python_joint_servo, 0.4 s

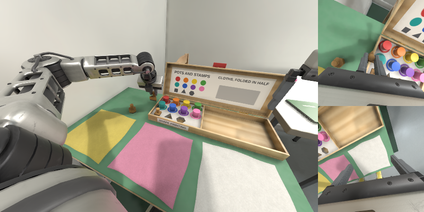R joints 124 27 -102 85 -61 97 -123, 452 -112 249, 0 0 -100, 0 -100 0, 110. L joints 105 69 -102 107 -111 76 65, 508 377 117, 46 21 -86, 41 -91 0, 19. Torso joints 233. Base. Head 36 36. Camera 111 51 401, 65 48 -59, 59 -81 0
right.servo_j([2.157, 0.471, -1.777, 1.484, -1.061, 1.689, -2.153])
right.gripper.move(0.110)
left.servo_j([1.836, 1.202, -1.787, 1.865, -1.944, 1.332, 1.126])
left.gripper.move(0.019)
torso.move(0.233)
base.move(0.000, 0.000, 0.000)
head.move(0.628, 0.629)

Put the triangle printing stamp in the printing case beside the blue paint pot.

left.servo_j([1.856, 1.077, -1.801, 2.017, -1.949, 1.414, 1.368])
left.gripper.move(0.013)
head.move(0.627, 0.631)
